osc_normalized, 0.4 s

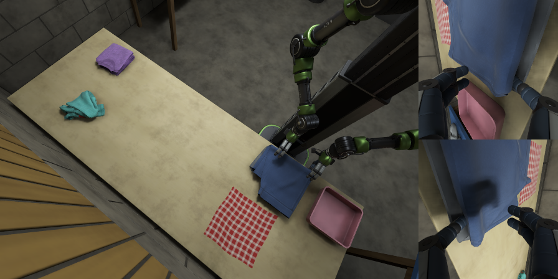R 294 -115 73, 72 -1 -70, 70 -1 72, 65, tips 0 -43 145, 12 40 147, -12 39 146. L 296 82 76, 72 -1 -69, -69 1 -72, 68, tips 0 45 145, 12 -40 146, -12 -40 147. Base. Camera 837 -302 1113, -33 -14 -93, -59 80 8

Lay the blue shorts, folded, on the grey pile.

[-0.015, 0.002, 0.020, 0.000, 0.000, 0.000, -0.07, 0.000, 0.000, 0.000, 0.000, 0.000, 0.000, 0.000, 0.000, 0.000, -0.003, 0.005, 0.020, 0.000, 0.000, 0.000, -0.23, 0.000, -0.016, 0.005, 0.000, 0.000, 0.000, 0.000, 0.000, 0.000, 0.000, 0.000, 0.000]
